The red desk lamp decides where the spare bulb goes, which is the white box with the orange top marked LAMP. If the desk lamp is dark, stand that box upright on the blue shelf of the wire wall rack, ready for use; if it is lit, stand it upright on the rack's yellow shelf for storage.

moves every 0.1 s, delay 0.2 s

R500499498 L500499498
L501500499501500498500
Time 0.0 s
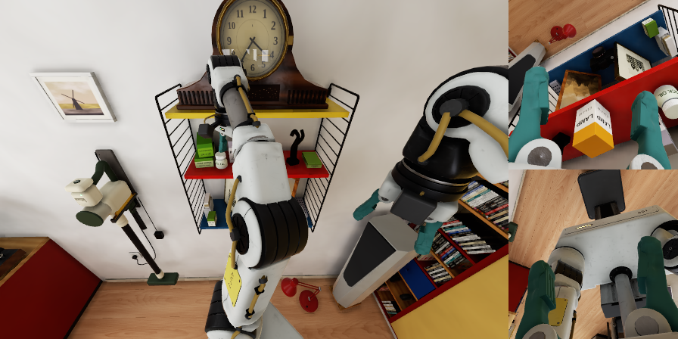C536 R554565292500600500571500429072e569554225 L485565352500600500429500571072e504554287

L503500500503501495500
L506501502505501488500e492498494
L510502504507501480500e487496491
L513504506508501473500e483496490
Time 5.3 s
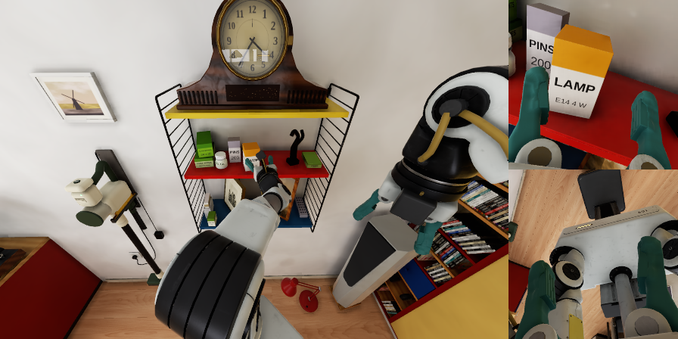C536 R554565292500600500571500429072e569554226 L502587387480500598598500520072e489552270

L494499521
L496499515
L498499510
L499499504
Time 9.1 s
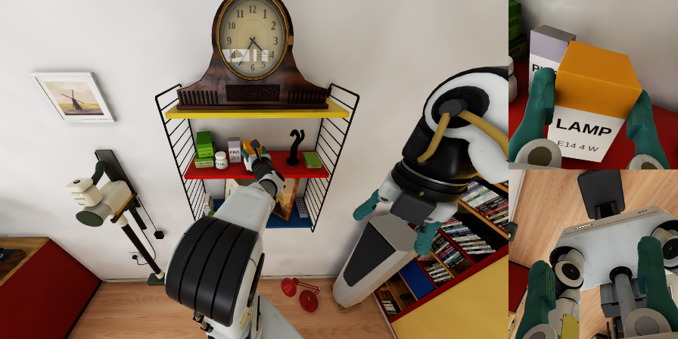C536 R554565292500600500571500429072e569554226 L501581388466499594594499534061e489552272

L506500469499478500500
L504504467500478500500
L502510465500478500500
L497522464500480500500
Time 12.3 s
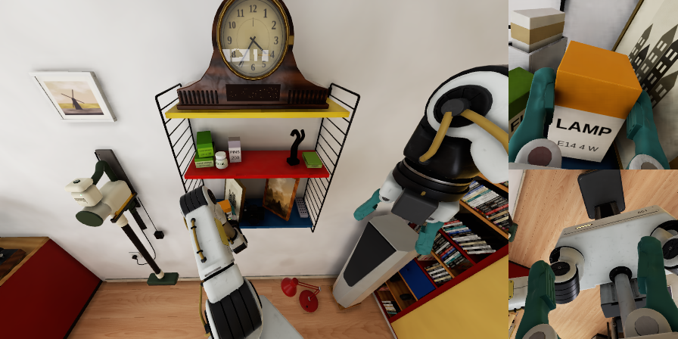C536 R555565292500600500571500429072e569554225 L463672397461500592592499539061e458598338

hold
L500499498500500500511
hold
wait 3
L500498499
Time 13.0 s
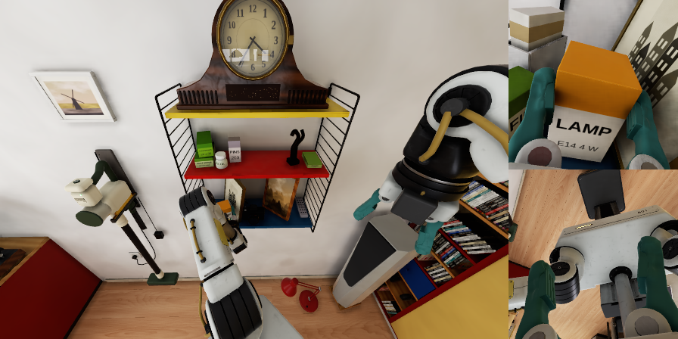C536 R554565292500600500571500429072e569554225 L463672397461500592592500539072e458598338

L501498497
L502498493e495502498
L505498488e490504496
L507498483e487506495
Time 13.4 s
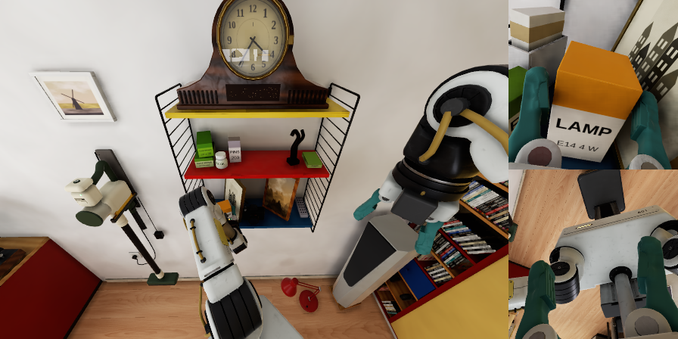C536 R554565292500600500571500429072e569554225 L463672396461500592592500539072e458598337

L509498478e486508494
L512498472e488508495
L513497469e490507496
L513497470e491510497
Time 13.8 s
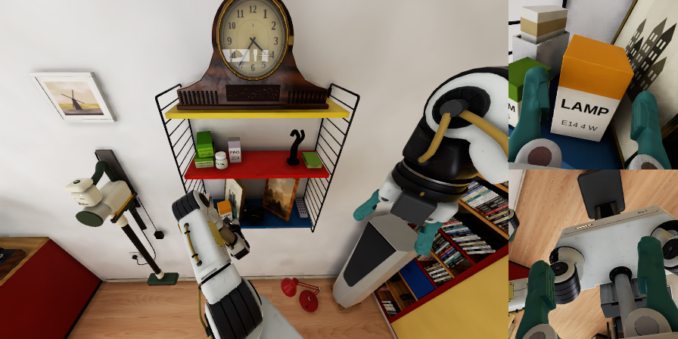C536 R554565292500600500571500429072e569554225 L467672389461501592592500539072e453600335

L511498474e489512496
L508498482e490511496
L504498489e494508497
L502499495
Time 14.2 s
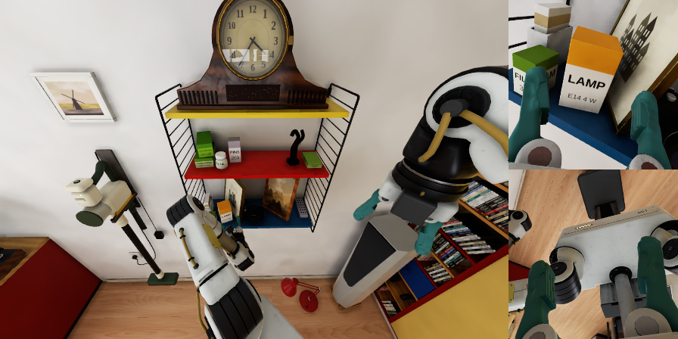C536 R554565292500600500571500429072e569555225 L471671378461501592592500539072e449604334

hold
hold
hold
hold
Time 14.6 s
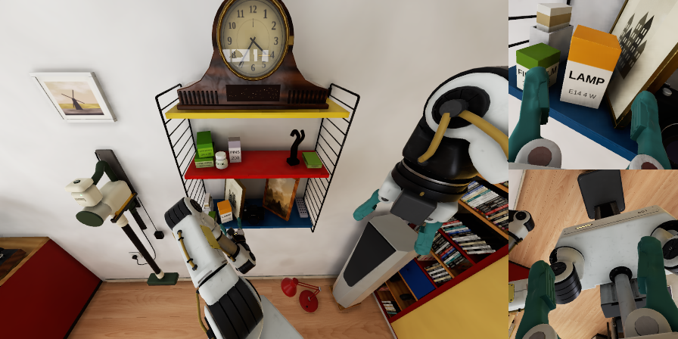C536 R554565292500600500571500429072e569554225 L472671378461500592592500539072e448605334

hold
hold
hold
hold
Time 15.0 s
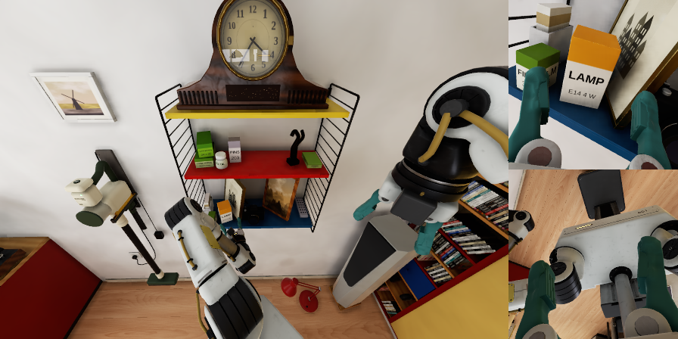C536 R554565292500600500571500429072e569554225 L472671378461500592592500539072e448605334

hold
hold
hold
hold
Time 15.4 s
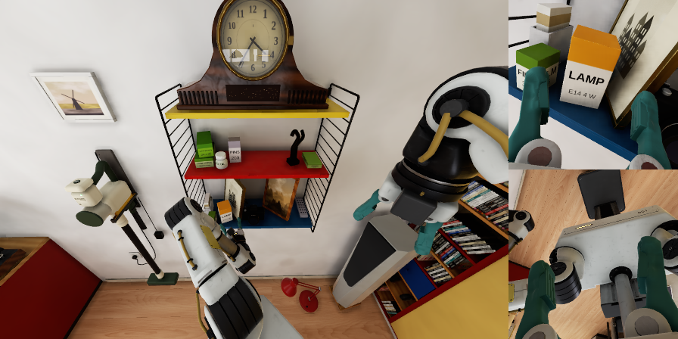C536 R554565292500600500571500429072e569554225 L472671378461500592592500539072e448605334

done
